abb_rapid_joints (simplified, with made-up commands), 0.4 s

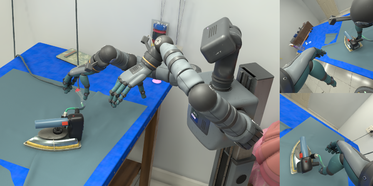R joints 80 54 -50 105 48 -115 79, 488 -304 188, 10 4 -99, 66 -75 4, 66, tips 15 6 124, 21 87 125, 4 87 125, -12 88 122, -27 90 109. L joints 131 6 -82 93 94 -98 87, 375 -74 290, 0 0 -100, -100 0 0, 96, tips 15 12 123, 21 -106 124, 4 -106 125, -13 -107 122, -28 -104 102. Torso joints 678. Camera 894 1024 1067, -39 -76 -53, -91 40 9
T_ROB_R: MoveAbsJ [79.9,53.7,-49.9,105.5,47.6,-115.5,78.5], v10, fine, tool0;
T_ROB_R: g_MoveTo 66.2;
T_ROB_R: Set_thumb [14.9,6.1,124.5];
T_ROB_R: Set_index [21.0,87.2,125.3];
T_ROB_R: Set_middle [4.0,87.5,125.4];
T_ROB_R: Set_ring [-12.4,88.0,121.7];
T_ROB_R: Set_little [-27.2,89.7,109.0];
T_ROB_L: MoveAbsJ [130.9,6.1,-82.4,92.8,94.2,-97.9,87.3], v10, fine, tool0;
T_ROB_L: g_MoveTo 96.0;
T_ROB_L: Set_thumb [15.0,12.0,123.1];
T_ROB_L: Set_index [21.1,-105.6,124.2];
T_ROB_L: Set_middle [4.0,-106.2,125.3];
T_ROB_L: Set_ring [-12.6,-106.9,121.5];
T_ROB_L: Set_little [-28.2,-104.3,102.2];
Set_torso [678.3];

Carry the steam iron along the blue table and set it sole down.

T_ROB_R: MoveAbsJ [96.5,34.3,-78.0,75.9,49.9,-115.5,111.5], v300, fine, tool0;
T_ROB_R: g_MoveTo 65.8;
T_ROB_R: Set_thumb [14.5,5.9,124.1];
T_ROB_R: Set_index [21.0,86.8,125.2];
T_ROB_R: Set_middle [4.0,88.2,125.3];
T_ROB_R: Set_ring [-12.5,88.2,121.7];
T_ROB_R: Set_little [-27.2,89.7,109.1];
T_ROB_L: MoveAbsJ [130.7,5.9,-82.1,92.6,94.0,-98.1,87.3], v10, fine, tool0;
